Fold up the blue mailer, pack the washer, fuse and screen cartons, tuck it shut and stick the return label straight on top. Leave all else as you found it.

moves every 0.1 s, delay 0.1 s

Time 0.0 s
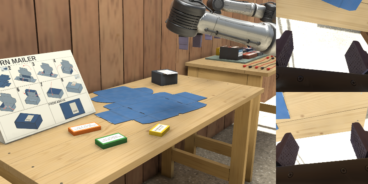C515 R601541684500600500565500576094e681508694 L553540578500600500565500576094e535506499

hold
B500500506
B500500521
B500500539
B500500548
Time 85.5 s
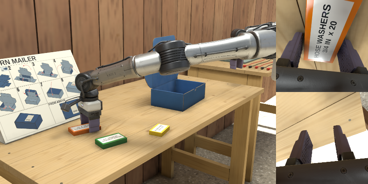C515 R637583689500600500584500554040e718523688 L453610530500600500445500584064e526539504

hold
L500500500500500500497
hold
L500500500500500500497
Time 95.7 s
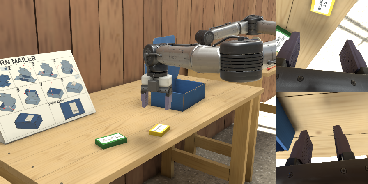C515 R585583664500600500555500583040e659524696 L514583511500600500592500460072e562531445

hold
hold
hold
L503507505
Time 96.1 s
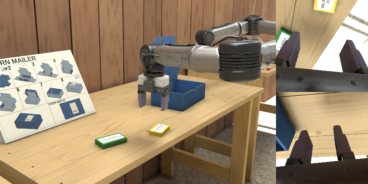C515 R585583664500600500555500583040e659524696 L512583510500600500589500455072e562531445

L507515512
L512526521
L515534527
L515537526
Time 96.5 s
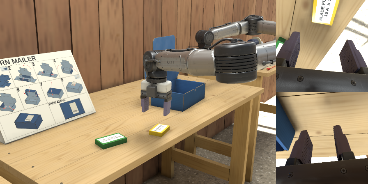C515 R585583664500600500555500583040e659524696 L515591516500600500589500455072e560532448

L512535521e489508516
L507531512
L502527504
L500521500
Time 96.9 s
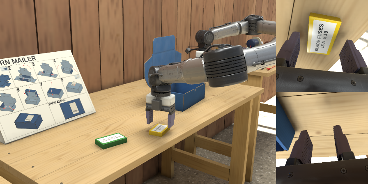C515 R585583664500600500555500583040e659524696 L519604524500600500589500455072e555536454

L500514499
hold
L499502500
hold
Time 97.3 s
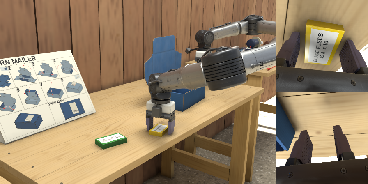C515 R585583664500600500555500583040e659524696 L519610524500600500589500455072e555538455

L500500500500500500497
hold
hold
hold
L500500500500500500497
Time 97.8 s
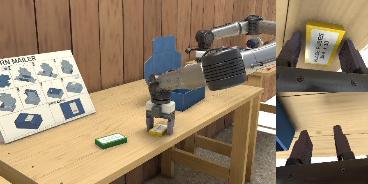C515 R585583664500600500555500583040e659524696 L519610524500600500589500455069e555538455

hold
L500500500500500500497
hold
L500500500500500500497
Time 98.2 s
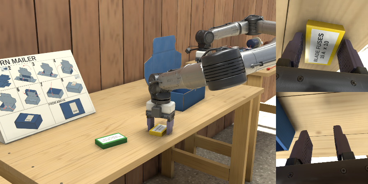C515 R585583664500600500555500583040e659524696 L519610524500600500589500455063e555538455

hold
L500500500500500500497
hold
L500500500500500500497
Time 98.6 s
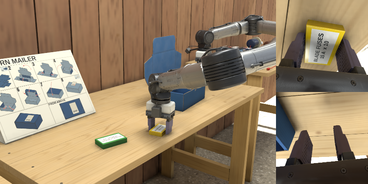C515 R585583664500600500555500583040e659524696 L519610524500600500589500455057e555538455

hold
L500500500500500500497
hold
L500500500500500500497
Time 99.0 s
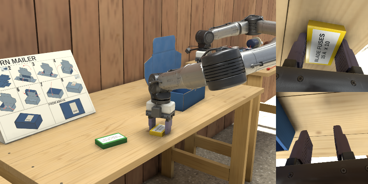C515 R585583664500600500555500583040e659524696 L519610524500600500589500455051e555538455

hold
hold
L500500500500500500497
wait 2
L500491500
L500481501500499500500
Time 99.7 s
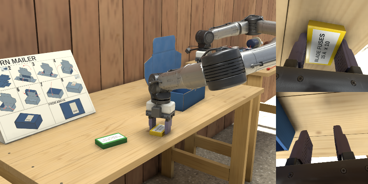C515 R585583664500600500555500583040e659524696 L519610524500600500589500455049e555538455

L501470505500497500500
L504465513500494500500
L509471530500486500500
L514481546500479500500e482497529
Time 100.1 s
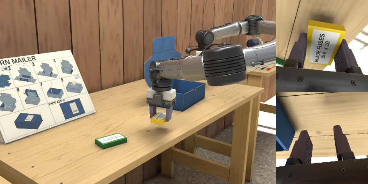C515 R585583663500600500555500583040e659524696 L520598527500600500592500462049e555536454

L516488555500474500500e478498540
L517490558500472500500e478500546
L517491559500472500500e480500547
L518492558501472500500e483501549
